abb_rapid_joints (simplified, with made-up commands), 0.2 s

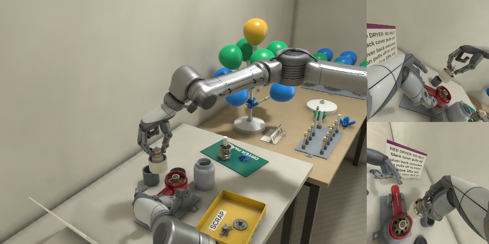R joints 87 29 -75 83 73 -54 31, 739 86 202, -1 0 -100, 70 72 -1, 20, tips 16 32 134, 26 69 136, 7 67 135, -11 45 62. L joints 17 52 -34 118 16 -27 115, 646 185 151, 32 -88 -34, -94 -34 0, 54, tips 11 -3 134, 16 -99 135, 7 -47 80, -11 -44 71. Torso joints 694. Base. Camera 158 702 735, 54 -70 -46, -80 -59 -4
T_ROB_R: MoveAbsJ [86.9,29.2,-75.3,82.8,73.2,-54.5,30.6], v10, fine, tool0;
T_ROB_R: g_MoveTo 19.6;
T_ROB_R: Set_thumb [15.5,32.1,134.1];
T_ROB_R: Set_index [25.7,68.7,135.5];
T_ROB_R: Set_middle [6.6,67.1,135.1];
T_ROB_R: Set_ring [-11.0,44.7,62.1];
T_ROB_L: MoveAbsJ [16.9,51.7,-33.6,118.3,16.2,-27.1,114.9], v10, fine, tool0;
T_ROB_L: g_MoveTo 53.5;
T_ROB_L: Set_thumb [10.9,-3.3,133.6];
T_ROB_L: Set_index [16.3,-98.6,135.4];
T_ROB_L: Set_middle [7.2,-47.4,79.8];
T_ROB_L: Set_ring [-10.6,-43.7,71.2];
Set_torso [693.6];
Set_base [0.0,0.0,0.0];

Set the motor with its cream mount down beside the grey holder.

T_ROB_R: MoveAbsJ [87.3,22.1,-76.9,72.0,68.0,-54.5,37.9], v300, fine, tool0;
T_ROB_R: g_MoveTo 4.8;
T_ROB_R: Set_thumb [16.6,52.4,128.1];
T_ROB_R: Set_index [23.7,57.2,131.7];
T_ROB_R: Set_middle [5.8,59.5,131.3];
T_ROB_R: Set_ring [-11.0,45.7,60.1];
T_ROB_L: MoveAbsJ [16.8,51.7,-33.6,118.4,16.1,-27.2,114.9], v10, fine, tool0;
T_ROB_L: g_MoveTo 53.8;
T_ROB_L: Set_thumb [11.3,-3.0,133.7];
T_ROB_L: Set_index [15.7,-98.4,135.4];
T_ROB_L: Set_middle [7.2,-47.4,79.9];
T_ROB_L: Set_ring [-10.6,-43.7,71.3];
Set_base [-0.1,0.0,0.0];
